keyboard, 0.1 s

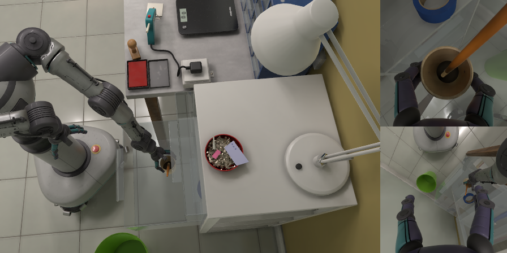R -329 819 265, 0 100 0, 64 0 77, 83, tips 0 -50 96, 8 49 97, -8 49 97. L -87 1209 308, 52 80 -29, -64 14 -76, 52, tips 0 36 96, 8 -27 97, -8 -26 97. Camera 1721, 0 93 36, 100 0 0

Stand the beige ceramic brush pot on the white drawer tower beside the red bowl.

L> a4 r13 x15
